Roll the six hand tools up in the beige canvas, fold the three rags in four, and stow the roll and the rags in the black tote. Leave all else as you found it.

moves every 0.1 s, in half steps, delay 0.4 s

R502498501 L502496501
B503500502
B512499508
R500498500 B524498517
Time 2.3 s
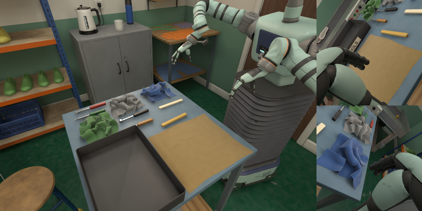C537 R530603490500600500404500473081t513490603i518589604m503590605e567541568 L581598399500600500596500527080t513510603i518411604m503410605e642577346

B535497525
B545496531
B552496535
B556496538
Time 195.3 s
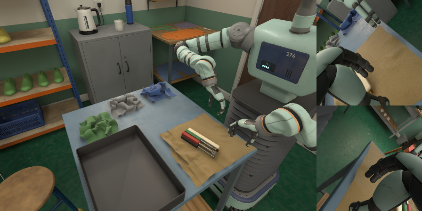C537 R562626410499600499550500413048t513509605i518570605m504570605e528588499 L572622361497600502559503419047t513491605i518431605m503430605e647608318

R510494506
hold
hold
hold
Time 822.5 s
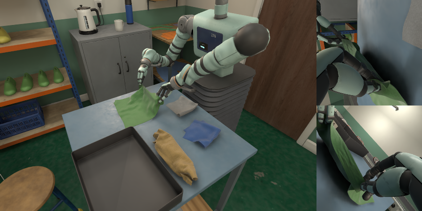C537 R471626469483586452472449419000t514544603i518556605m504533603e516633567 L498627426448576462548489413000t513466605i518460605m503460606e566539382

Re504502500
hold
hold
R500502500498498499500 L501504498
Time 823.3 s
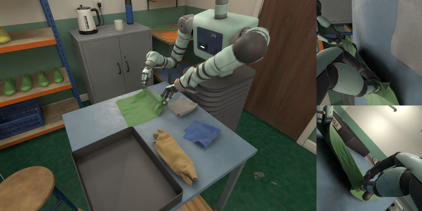C537 R475631472482585450471447420000t514544603i518556605m504533603e526636568 L502631429447576461548489413000t513466605i518460605m503460606e566544381

R497506498498498499500t500509495i499490497m500500499 L499506497502500497500e492498505
R497504498498496499500t500507497i499491498m500501500 L498504496502500497500e496500502
R495502497t500510495i500489497m499500500 L496502495503500495500e495498504
R495500497t501513493i500488496m500499499 L496500495503498495500
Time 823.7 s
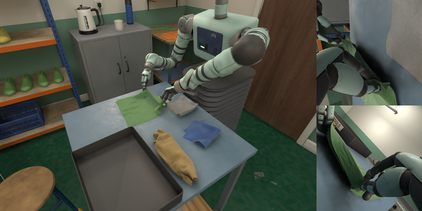C537 R475633472483584449474446420000t514544603i518556605m504533603e526636569 L502633429448576462548489413000t513466605i518460605m503460606e565546381

R495502497t501516491i499486495m500498499 L496502495501498494500
R492502497499498502500t502518490i499484494 L496502495501500494500
R492502497t502520488i499483493m500497498 L496502495503500495500
R495502497500498500500t503521487i499482493 L496502495503500495500
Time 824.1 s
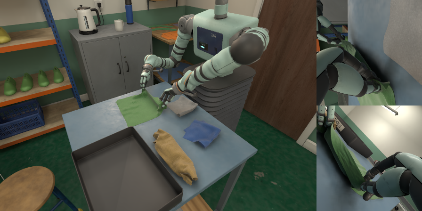C537 R474635471484584448475446420000t514544603i518556605m504533602e525635568 L501635428451579463548489413000t513466605i518460605m503460606e564545382

R495502497 L496502495503500495500
R495500497 L498502496503500495500
R495500497500498500500 L498502496501500494500
hold
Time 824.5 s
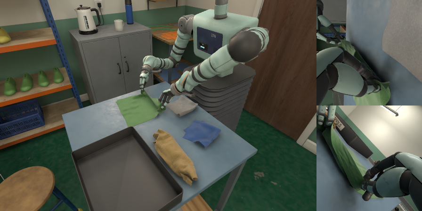C537 R472636470484584448476445420000t514545602i519555605m504532602e524635568 L500636427455582465547488413000t513466605i518460605m503460606e562544383

R499498502
hold
hold
hold
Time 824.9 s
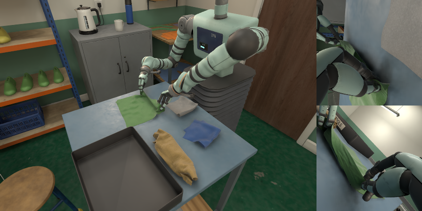C537 R471637469485584448477446419000t514546602i518555605m504531601e522635567 L498637426458584466547488412000t512466605i518460605m503460606e561543384

R502494501t502518489i499484494m500499499 Lt504472485i497517491m501510493
R501490503t500502498i499492498m500511503 L502494501t502487494i499501499m500498498
R502490504t499480502i499502500m500521504 L502492501t500509499i501485502m500486499
R503490502t498472503i499506501m499527505 L502492501t500518500i500480501m500483500
R502492501t498471502i499508501m499521503 L502492501t501521500i499479499m501484499
R502492501t499485500i500505500m499512500 L502492501t500513501i499489499m500490500
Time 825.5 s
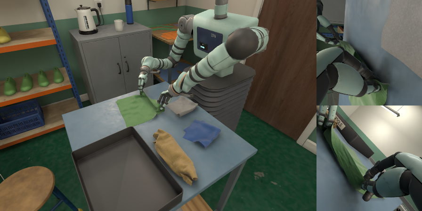C537 R470637469485584448477446419000t514546602i519555605m504531601e522635567 L498637426458584466547488412000t513465605i518460605m503460606e561542384

Rt500495500 Lt500504500i500497499
R502494501m500503500 L502494501i500501500
R499492506 L506490501
R497488512 L509486501
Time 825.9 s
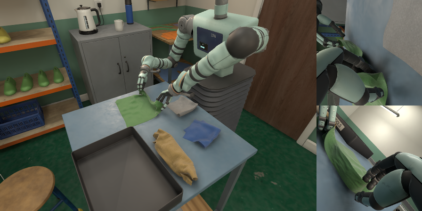C537 R470635469485584448477446419024t513522605i518560606m504556606e521635567 L498636426458584466547488412024t513479604i518441606m503443605e561541385

R497482517 L510480499
R497478517 L510476499
R497474512e485490509 L509474501
R497474508e481490507 L507474500
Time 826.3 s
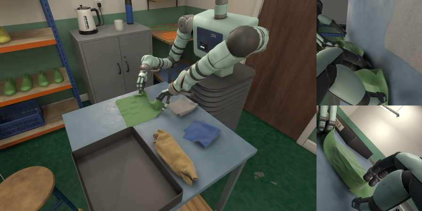C537 R470634470485584448477446419033t513517605i518562605m503561605e521635567 L499635426458584466547488412032t513483604i518438605m503438605e561541385

R499482506i500499500 L506484501
hold
L501496498
hold
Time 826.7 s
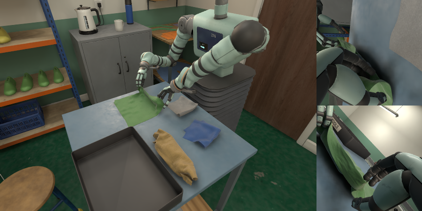C537 R469630473485584448477446419033t513517605i518562605m503562605e519633570 L501631426458584466547488413032t513483604i518438605m503438605e564536385

hold
hold
R501496498
R502498497
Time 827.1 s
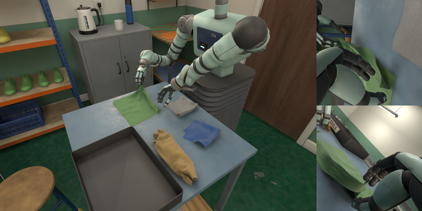C537 R469628474485584448477446419033t513517605i518561605m503562605e518633570 L501629426458584466547488412032t513483604i518438605m503438605e564535385

hold
hold
R502496501
hold
R503498502502500501500
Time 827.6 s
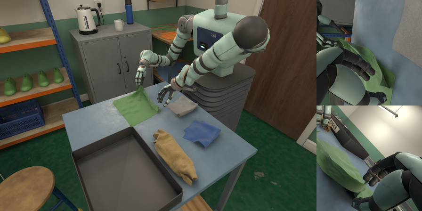C537 R469629473485584448477446419033t513517605i518561605m503562605e518633570 L501629426458584466547488412032t513483604i518438605m503438605e564534385

R509500505503500499500
R513502510506500499500
R514504511506500499500
R514506511506500499500
R514506511507500497500
R514504511507500497500
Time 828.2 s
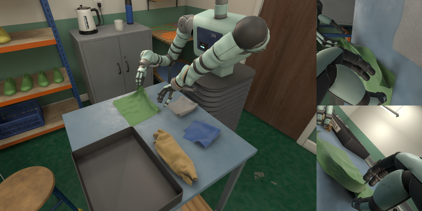C537 R469629474485584449477446419033t513517605i518561605m503562605e518633570 L501629426458584466547488412032t513483604i518438605m503438605e564534385

R515504509506500499500
R515504509507500500500
R514506511508500498500
R514504511
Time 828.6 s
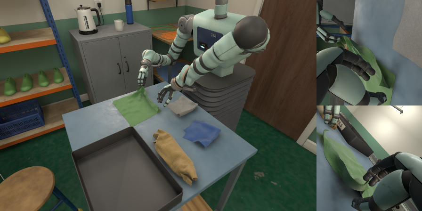C537 R472631476486587453476451416033t513517605i518561605m503562605e519632573 L501629426458584466547488412032t513483604i518438605m503438605e564534385

R513502510504500498500
R510502506
R505500503503500499500
hold
